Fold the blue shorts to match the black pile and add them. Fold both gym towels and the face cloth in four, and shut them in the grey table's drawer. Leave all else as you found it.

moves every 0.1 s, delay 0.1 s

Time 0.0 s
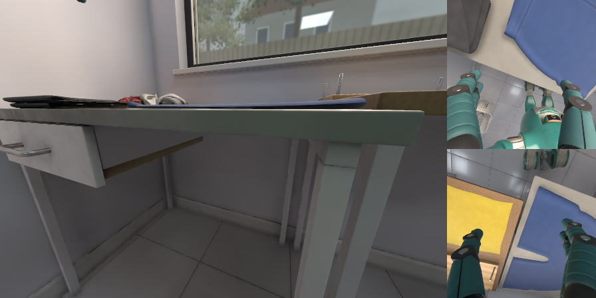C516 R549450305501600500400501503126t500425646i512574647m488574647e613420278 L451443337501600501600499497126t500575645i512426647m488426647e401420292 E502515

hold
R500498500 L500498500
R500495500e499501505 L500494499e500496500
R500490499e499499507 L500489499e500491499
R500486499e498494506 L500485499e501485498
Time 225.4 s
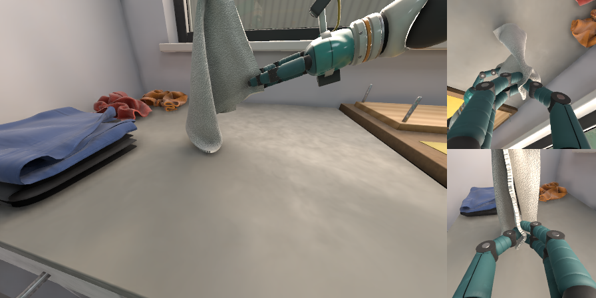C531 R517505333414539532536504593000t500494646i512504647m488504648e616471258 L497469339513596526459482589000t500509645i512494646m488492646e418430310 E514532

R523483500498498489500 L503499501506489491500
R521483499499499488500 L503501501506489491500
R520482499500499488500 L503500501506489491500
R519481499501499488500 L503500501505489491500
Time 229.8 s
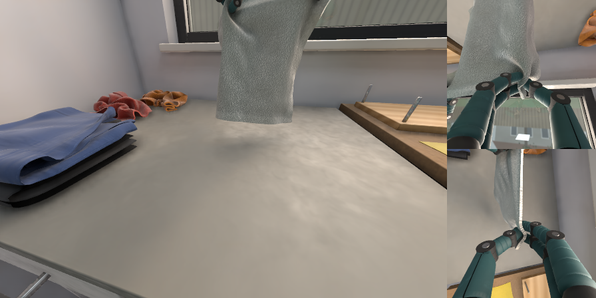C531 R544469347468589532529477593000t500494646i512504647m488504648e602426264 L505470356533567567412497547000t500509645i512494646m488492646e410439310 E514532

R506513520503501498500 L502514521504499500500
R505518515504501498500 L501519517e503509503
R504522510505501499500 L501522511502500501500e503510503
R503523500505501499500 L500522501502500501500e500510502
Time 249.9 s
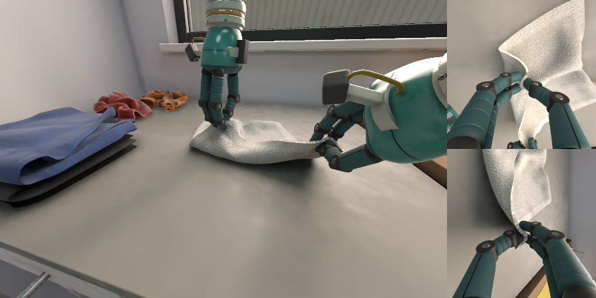C531 R540525303499570572525431568000t500494646i512504647m488504648e600440271 L499522325497600497559504581000t500510646i512493647m488493648e427455317 E514532

L495497500
L495497500
L495497500m500503498
L495497500
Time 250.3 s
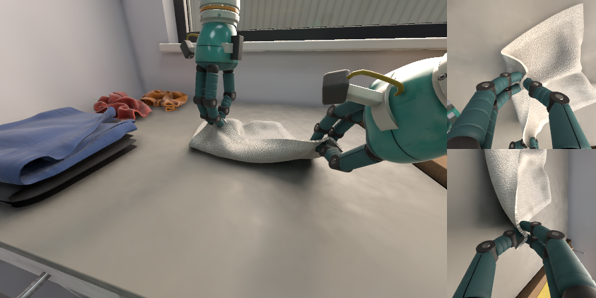C531 R540525303499570572525431568000t500494646i512504647m488504648e600440271 L497521325497600497559504581000t500510646i512493647m488493648e425454316 E514532

L496498500
L496498501
L497498500
L497499500
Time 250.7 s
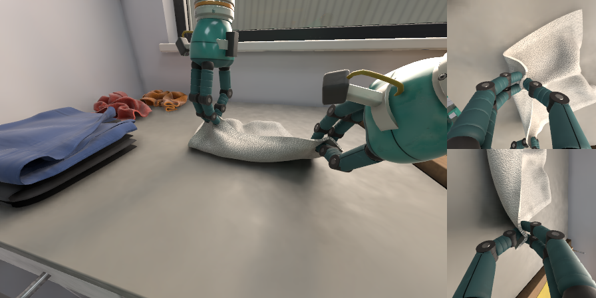C531 R540525303499570572525431568000t500494646i512504647m488504648e600440271 L495520325497600497559504581000t500510646i512493647m488493647e423454316 E514532

hold
hold
hold
hold
R501497502499500500500 L500498500500499498500t500493497i500505498m500506498
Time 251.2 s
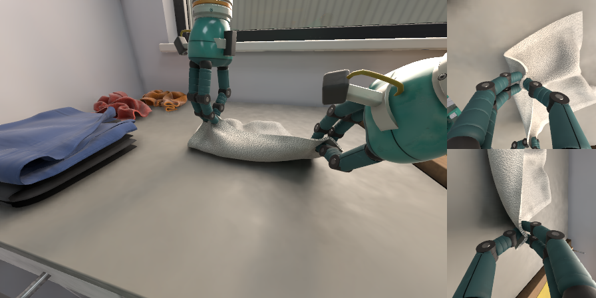C531 R540525303499570572525431568000t500494646i512504647m488504648e600440271 L495520325497600497559504581000t500509646i512493647m488493647e423454316 E514532

R501493505498500501500 L499496500500497497500t500483492i500513494m500513494
R502489508497499502500 L498494500501496496500t500473484i500521489m500521489
R503487510496499502500 L498492501501496495500t500468478i500526485m500526485
R504482512495499502500 L498489501501494494500
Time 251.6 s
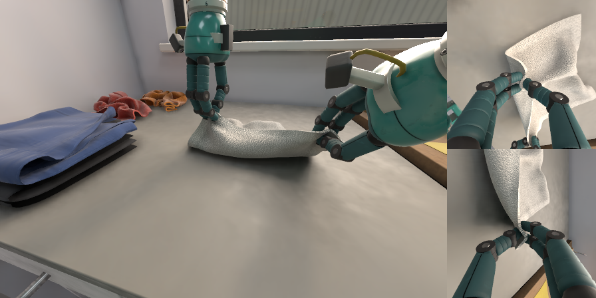C531 R541522306497572569525434570000t500494646i512504647m488504648e602436269 L495518325502600498556501583000t500508646i512494647m488493647e420453315 E514532

R504479513494498503500e508473481 L497487501501493493500
R504477513493498504500e507471479 L497484501500493492500t500469479e489495495
R504477511492499504500e505472479 L497482502500493492500e482493493
R503477509491498505500e504475479 L497483501500493492500
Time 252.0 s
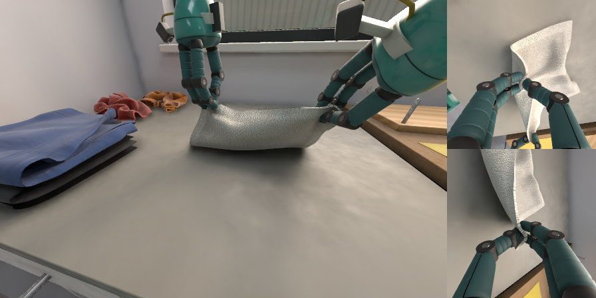C531 R543514311492578562527442577000t500494646i512504647m488504648e606425261 L494512326513599499547495588000t500508645i512495646m488493647e413451312 E514532

R502473508492498505500e501473479 L498478502500493491500
R502474506491498505500e499475481 L498479502499494492500
R502474505490498505500e499480483 L498479502498494492500
R502474505490498505500e503488485 L498477502498494492500
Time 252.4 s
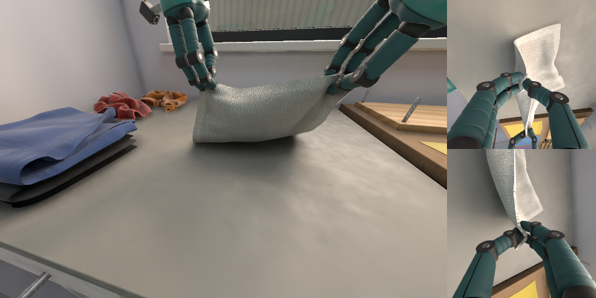C531 R543503314485585551528454584000t500494646i512504647m488504648e607414252 L493503327525597500537490592000t500508645i512495646m488493647e406448309 E514532

R501475504490498505500e508498488 L499476502498494492500
R500478502490497505500 L499478502498495493500
R501482500491498505500 L499482502498496494500
R501486500494499504500 L500486501498497496500
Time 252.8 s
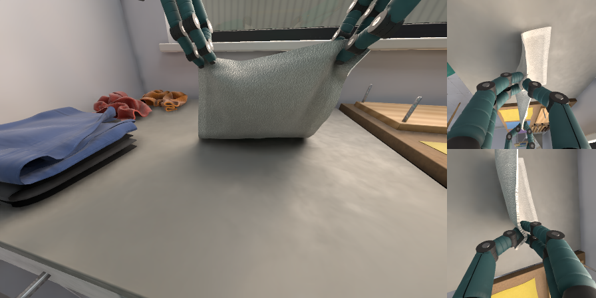C531 R544492315477589538528469591000t500494645i512504647m488504648e609412247 L493493327535594500528490595000t500508645i512495646m488493647e401445306 E514532

R500491500496499502500 L500490501499498497500
R500496500497499501500
hold
L500500500
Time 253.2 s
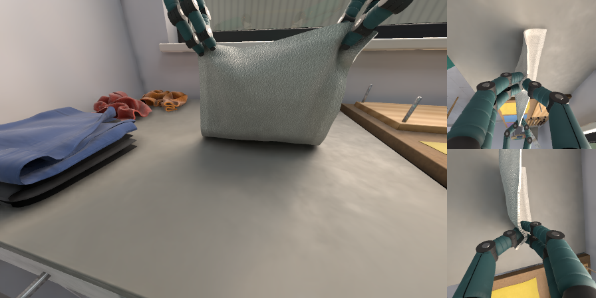C531 R544489315473591533528475593000t500494645i512504647m488504648e610412246 L493489328539592499526490596000t500508645i512495646m488493647e399444305 E514532

hold
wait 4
R499503498 L499502497501499500500
R498505495501500500500 L498503495
R498508492 L497505492502499501500
